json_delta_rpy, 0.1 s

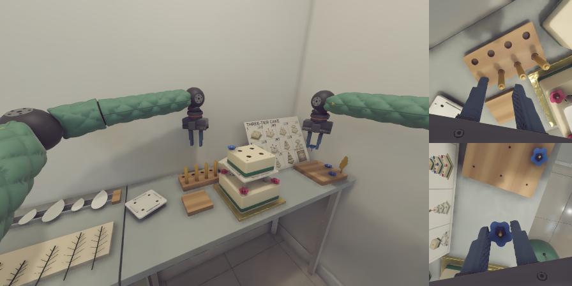R 897 -407 188, 1 0 -100, -56 -83 0, 28. L 855 146 202, 0 0 -100, -19 -98 0, 34. Base. Head 4 20. Camera 157 5 467, 93 7 -35, 8 -100 0

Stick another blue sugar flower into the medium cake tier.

{"right": {"position": {"x": -12.6, "y": 19.0, "z": 9.5}, "rotation": {"roll": 0.3, "pitch": -0.1, "yaw": 0.3}, "grip": 0.22}}
